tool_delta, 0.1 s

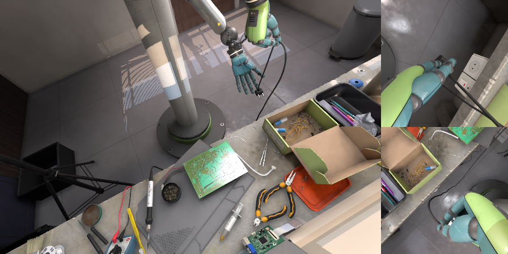R 209 362 512, 70 68 21, -48 67 -56, 0, tips 15 43 124, 17 52 126, 7 45 63, -10 43 56, -22 42 51. L 168 572 550, 20 17 -96, -27 -94 -23, 31, tips 68 -88 87, 32 -130 110, 5 -138 116, -21 -130 111, -46 -109 96. Camera 1150, -15 84 52, 98 18 0

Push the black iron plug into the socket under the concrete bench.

R502498496500500500500t504530485i506468483m500500500r500499500l500500500 L487505510500500498507t501499500i495487487m500500500r500499500l500500500
